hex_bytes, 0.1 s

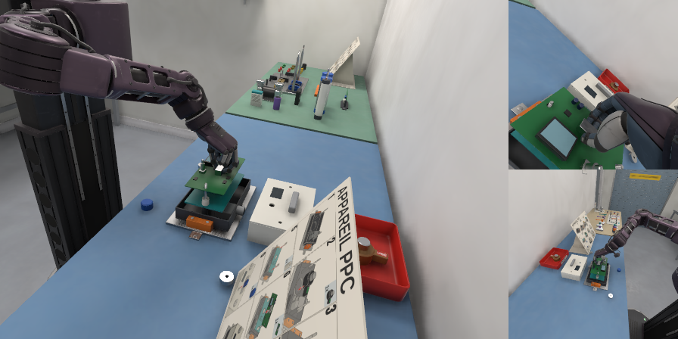R -35 383 650, -1 100 3, 98 2 -20, 11, tips 13 26 105, 19 50 105, 5 49 105, -9 36 47, -18 35 43. Base. Camera 1358, 6 50 86, 99 -11 0

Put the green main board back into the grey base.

7FE805808800800800FFF800800800800800800800800800800800800800800800800800800
